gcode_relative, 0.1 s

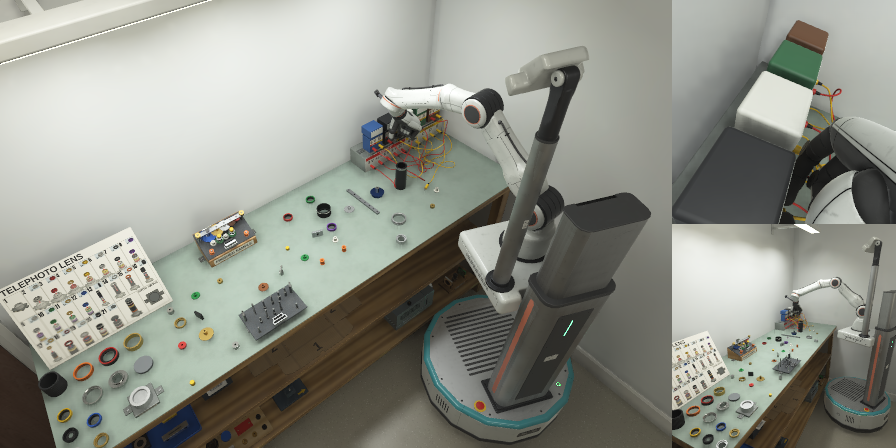R 760 223 938, 17 24 -96, 31 -93 -18, 0, tips 23 53 154, 28 83 157, 9 64 89, -14 61 80, -31 59 72. Base. Camera -786 792 2110, 69 -11 -72, -23 -97 -7

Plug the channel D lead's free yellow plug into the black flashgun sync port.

G91 G1 X-8.4 Y-4.6 Z10.1 A0.7 B2.4 C4.5 S0.6
M100 (thumb) -0.1 -1.7 0.0
M100 (index) -0.5 1.1 -0.4
M100 (middle) 0.0 -0.5 3.0
M100 (ring) -0.1 -1.5 1.7
M100 (little) 0.4 -1.0 2.0
